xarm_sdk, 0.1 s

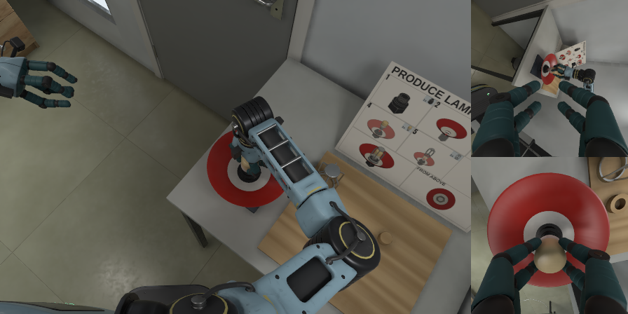R 466 -319 142, 0 -1 -100, -81 -59 1, 24, tips 19 -19 130, 19 21 131, -19 22 131, -19 -20 131. L 559 80 335, -5 -86 -51, -1 -51 86, 26, tips 18 21 131, 19 -21 131, -19 -21 131, -19 21 131. Base. Camera 113 -276 981, 40 -1 -92, -3 -100 -1
right.set_servo_cartesian([466.3, -319.1, 142.1, 179.7, -0.5, -53.8])
right.set_gripper_position(180)
right.move_thumb(19.3, -19.0, 130.3)
right.move_index(18.6, 20.9, 131.0)
right.move_middle(-18.6, 22.0, 130.5)
right.move_ring(-18.6, -20.0, 130.8)
left.set_servo_cartesian([559.4, 79.7, 334.9, 120.7, 0.8, -2.9])
left.set_gripper_position(198)
left.move_thumb(18.5, 21.1, 130.7)
left.move_index(18.6, -21.1, 130.9)
left.move_middle(-18.6, -20.9, 131.0)
left.move_ring(-18.6, 21.1, 130.8)
base.move(0.0, 0.0, 0.0)

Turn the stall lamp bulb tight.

right.set_servo_cartesian([465.9, -318.1, 141.4, 179.6, -0.5, -88.8])
right.set_gripper_position(66)
right.move_thumb(18.8, -9.6, 127.5)
right.move_index(18.6, 4.8, 125.8)
right.move_middle(-18.6, 6.7, 125.5)
right.move_ring(-18.6, -4.9, 125.8)
left.set_servo_cartesian([559.3, 79.6, 334.9, 120.6, 0.8, -2.9])
left.set_gripper_position(194)
left.move_thumb(18.5, 21.0, 130.8)
left.move_index(18.6, -20.6, 131.0)
left.move_middle(-18.6, -20.6, 131.3)
left.move_ring(-18.6, 21.0, 130.7)
base.move(0.0, 0.1, 0.0)
